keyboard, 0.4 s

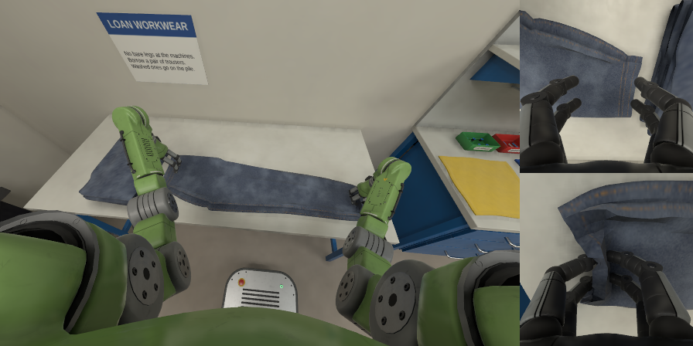R 454 744 354, -5 100 1, -99 -5 9, 2, tips 18 -12 144, 18 6 142, -18 9 143, -18 -11 144. L -408 609 452, 0 100 0, -100 0 9, 76, tips 19 46 147, 18 -46 146, -18 -46 146, -18 46 146. Base. Camera 759, 0 82 57, 100 0 0

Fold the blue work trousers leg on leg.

R> a2 r9 w1 l1 x2
